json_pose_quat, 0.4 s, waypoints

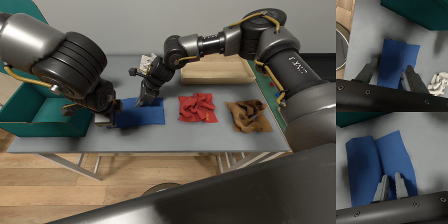R 534 19 18, 4 56 -83, 98 -17 -7, 16. L 438 105 97, 35 5 -93, 93 -16 34, 66. Base. Head -14 55. Camera 120 -17 514, 56 -14 -82, -24 -97 0
{"right": {"position": [0.534, 0.019, 0.018], "rotation": [0.212, -0.738, -0.607, -0.203], "gripper": 0.016}, "left": {"position": [0.438, 0.105, 0.097], "rotation": [0.098, 0.745, 0.642, 0.152], "gripper": 0.066}, "base": [0.000, 0.000, 0.000], "head": [-0.243, 0.961]}

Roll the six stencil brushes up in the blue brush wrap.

{"right": {"position": [0.534, 0.019, 0.016], "gripper": 0.013}, "left": {"rotation": [0.097, 0.745, 0.642, 0.152]}}
